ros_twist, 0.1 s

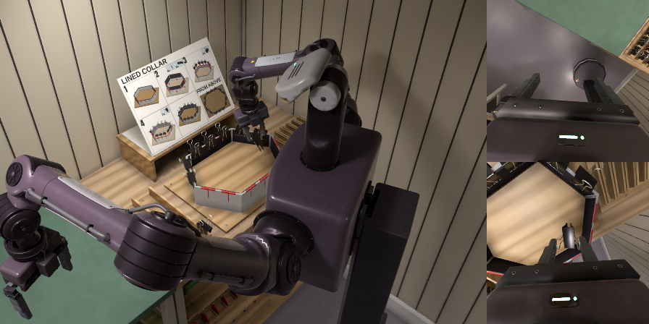R 418 -548 180, -14 -13 -98, -69 -70 19, 44. L 471 393 467, 0 0 -100, 0 -100 0, 110. Base. Camera -115 766 1313, 30 -68 -67, -91 -41 0

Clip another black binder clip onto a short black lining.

right_twist: {linear: {x: -0.055, y: -0.194, z: -0.029}, angular: {x: -0.19, y: 0.26, z: -0.27}}
right_gripper: {position: 0.023}
left_twist: {linear: {x: -0.001, y: -0.003, z: 0.001}, angular: {x: 0.00, y: 0.00, z: 0.00}}
left_gripper: {position: 0.110}
cmd_vel: {linear: {x: 0.000, y: 0.000}, angular: {z: 0.00}}
